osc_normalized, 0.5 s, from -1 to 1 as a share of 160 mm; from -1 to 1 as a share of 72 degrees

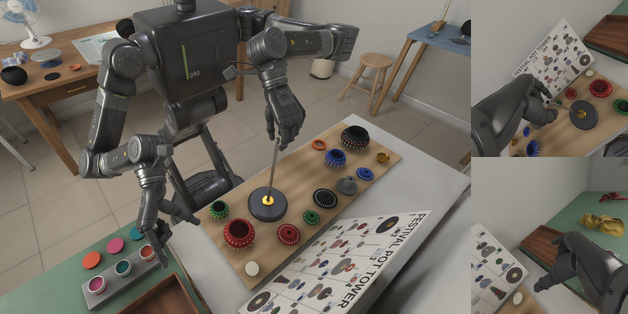R 477 -339 993, 69 28 -67, 38 -93 0, 68, tips 15 -9 124, 15 103 125, 6 44 74, -10 40 66, -21 39 59. L 440 -24 1086, 0 1 -100, -98 18 0, 15, tips 15 -26 124, 15 -68 126, 7 -43 74, -10 -40 66, -21 -39 60. Base. Camera 742 -383 1515, -55 41 -73, 61 79 -1

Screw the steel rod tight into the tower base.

[0.000, 0.000, 0.000, 0.000, 0.000, 0.000, -0.41, 0.000, 0.000, 0.000, 0.000, 0.000, 0.000, 0.000, 0.000, 0.000, 0.000, 0.000, 0.000, 0.000, 0.000, 0.000, -0.002, -0.004, 0.000, -0.006, 0.000, 0.000, 0.82, -0.001, -0.026, 0.000, 0.001, 0.032, 0.000, 0.000, 0.000, 0.000, 0.000, 0.000, 0.000, 0.000, 0.000, 0.000, 0.000, 0.000, 0.000]
